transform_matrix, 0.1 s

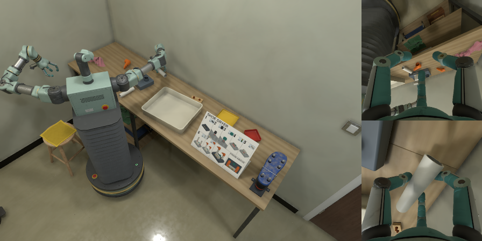R 481 -617 91, 2 0 -100, 34 -94 1, 53, tips 0 -31 147, 30 18 146, -32 18 146. L 458 272 274, 14 -37 -92, 87 49 -7, 50, tips 0 34 145, 28 -16 145, -28 -16 145. Base. Camera -1269 -127 1429, 61 -26 -75, -34 -94 5
right matrix: 0.942 0.336 0.017 0.481 0.336 -0.942 0.000 -0.617 0.015 0.006 -1.000 0.091; gripper: 0.053; thumb: 0.000 -0.031 0.147; index: 0.030 0.018 0.146; middle: -0.032 0.018 0.146
left matrix: -0.479 0.867 0.136 0.458 0.788 0.493 -0.368 0.272 -0.387 -0.069 -0.920 0.274; gripper: 0.050; thumb: 0.000 0.034 0.145; index: 0.028 -0.016 0.145; middle: -0.028 -0.016 0.145
base: 0.000 0.000 0.000

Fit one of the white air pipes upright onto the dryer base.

right matrix: 0.983 0.181 -0.034 0.488 0.184 -0.976 0.117 -0.555 -0.012 -0.121 -0.993 0.115; gripper: 0.038; thumb: 0.000 -0.025 0.145; index: 0.028 0.015 0.146; middle: -0.029 0.014 0.145
left matrix: -0.331 0.930 0.161 0.465 0.851 0.368 -0.375 0.234 -0.408 0.013 -0.913 0.283; gripper: 0.057; thumb: 0.000 0.037 0.146; index: 0.032 -0.019 0.147; middle: -0.032 -0.018 0.147
